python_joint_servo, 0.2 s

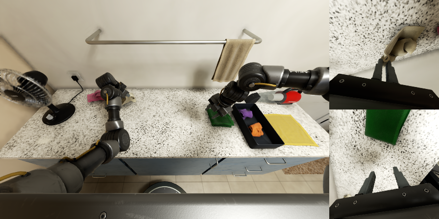R joints 98 45 -108 113 -64 -8 36, 526 -269 415, 22 13 -97, -83 -49 -26, 50. L joints 40 -7 13 84 15 -96 -65, 702 262 398, 47 -19 -86, 62 77 16, 11. Torso joints 816. Base. Head 0 50. Camera 127 0 920, 64 0 -77, 0 -100 0
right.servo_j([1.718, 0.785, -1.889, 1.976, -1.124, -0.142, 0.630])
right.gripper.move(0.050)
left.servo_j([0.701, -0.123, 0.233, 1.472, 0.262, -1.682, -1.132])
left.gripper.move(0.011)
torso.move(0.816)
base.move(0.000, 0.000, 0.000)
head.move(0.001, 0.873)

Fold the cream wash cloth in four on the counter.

left.servo_j([0.643, -0.116, 0.131, 1.658, 0.231, -1.732, -1.133])
left.gripper.move(0.007)
head.move(0.003, 0.873)
